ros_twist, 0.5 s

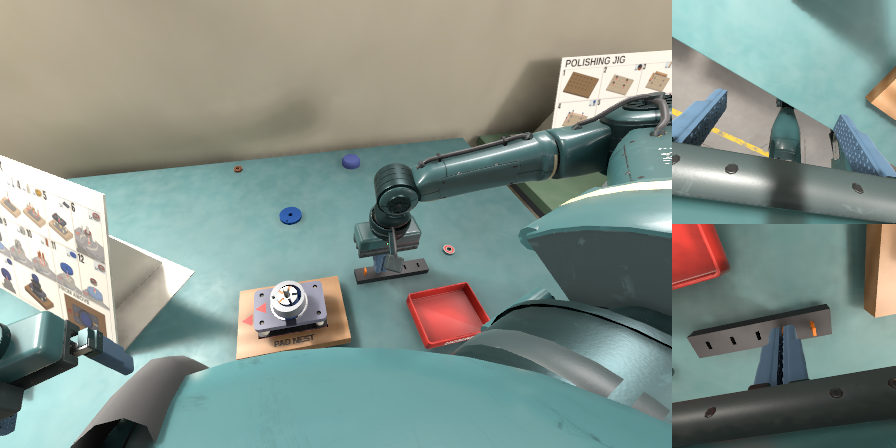R 328 -279 43, 0 -1 -100, 32 95 -1, 2. L 318 200 154, -1 0 -100, 0 -100 0, 110. Base. Head -30 48. Camera 98 -39 528, 58 -33 -74, -50 -87 0

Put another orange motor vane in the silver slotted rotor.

right_twist: {linear: {x: -0.004, y: 0.091, z: 0.100}, angular: {x: 0.00, y: 0.00, z: 0.14}}
right_gripper: {position: 0.000}
left_twist: {linear: {x: 0.000, y: 0.000, z: 0.000}, angular: {x: 0.00, y: 0.00, z: 0.00}}
left_gripper: {position: 0.110}
cmd_vel: {linear: {x: 0.000, y: 0.000}, angular: {z: 0.000}}
head: {pan: 0.00, tilt: 0.00}
